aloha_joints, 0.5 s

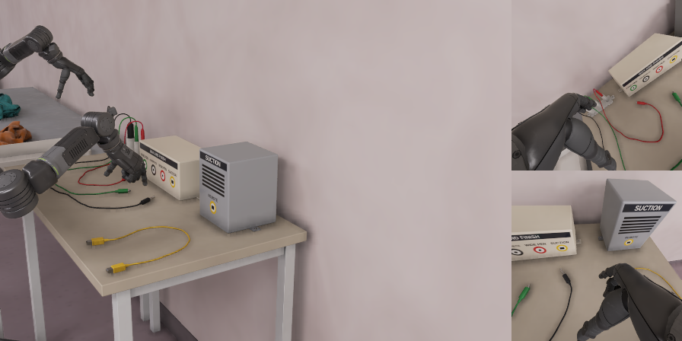R joints 70 77 -41 104 -96 85 -115, 474 -388 127, 0 49 -87, 84 -48 -27, 72, tips 15 -12 123, 15 105 124, 6 44 74, -10 40 66, -22 39 60. L joints 131 28 -83 94 90 -96 66, 472 74 308, 0 0 -100, -100 0 0, 96, tips 15 12 123, 21 -106 124, 4 -106 125, -13 -107 122, -28 -104 102. Torso joints 242. Base. Camera -140 -2013 702, 53 79 -31, 83 -55 2
[2.292, 0.483, -1.454, 1.635, 1.569, -1.683, 1.152, 1.00, 0.015, 0.012, 0.123, 0.021, -0.106, 0.124, 0.004, -0.106, 0.125, -0.013, -0.107, 0.122, -0.028, -0.104, 0.102, 1.222, 1.345, -0.714, 1.816, -1.678, 1.478, -2.013, 0.75, 0.015, -0.012, 0.123, 0.015, 0.105, 0.124, 0.006, 0.044, 0.074, -0.010, 0.040, 0.066, -0.022, 0.039, 0.060, 0.242, 0.000, 0.000, 0.000]

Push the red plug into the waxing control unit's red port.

[2.295, 0.481, -1.453, 1.633, 1.570, -1.685, 1.152, 1.00, 0.015, 0.012, 0.123, 0.021, -0.106, 0.124, 0.004, -0.106, 0.125, -0.013, -0.107, 0.122, -0.028, -0.104, 0.102, 1.599, 1.118, -1.116, 1.903, -1.826, 1.497, -1.757, 0.75, 0.015, -0.012, 0.123, 0.015, 0.106, 0.124, 0.006, 0.043, 0.074, -0.010, 0.040, 0.066, -0.022, 0.038, 0.060, 0.241, 0.000, 0.000, 0.000]
